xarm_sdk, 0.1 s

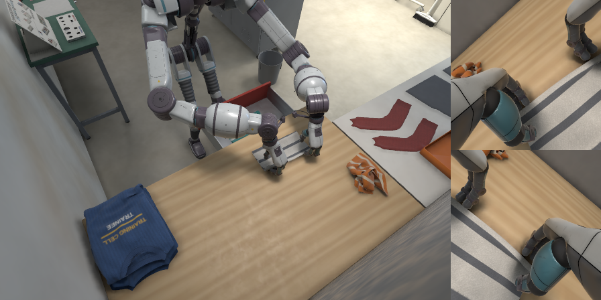R 811 -29 843, -29 -3 -95, 95 9 -30, 45, tips 21 25 154, 30 90 154, 6 91 155. L 817 174 844, -29 4 -96, -95 13 30, 45, tips 21 -25 153, 30 -91 155, 6 -91 155. Base. Camera 1301 -560 1971, -49 28 -83, 50 86 0
right.set_servo_cartesian([810.7, -29.1, 842.8, -162.7, 0.3, 95.8])
right.set_gripper_position(325)
right.move_thumb(21.3, 24.8, 153.5)
right.move_index(30.0, 90.4, 154.3)
right.move_middle(5.9, 90.9, 154.6)
left.set_servo_cartesian([816.7, 173.6, 844.1, 162.8, 0.2, -98.0])
left.set_gripper_position(324)
left.move_thumb(21.4, -25.0, 153.1)
left.move_index(29.8, -90.7, 154.8)
left.move_middle(5.6, -90.9, 154.6)
base.move(0.0, 0.0, 0.0)

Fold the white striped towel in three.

right.set_servo_cartesian([823.2, -29.7, 843.7, -168.0, 0.1, 95.7])
right.set_gripper_position(323)
right.move_thumb(21.4, 24.8, 153.4)
right.move_index(30.0, 90.5, 154.3)
right.move_middle(6.0, 91.2, 154.8)
left.set_servo_cartesian([828.8, 173.0, 844.2, 168.1, 0.3, -98.0])
left.set_gripper_position(323)
left.move_thumb(21.3, -24.7, 153.6)
left.move_index(29.7, -90.1, 154.8)
left.move_middle(5.6, -90.7, 154.6)
base.move(0.1, 0.0, 0.0)
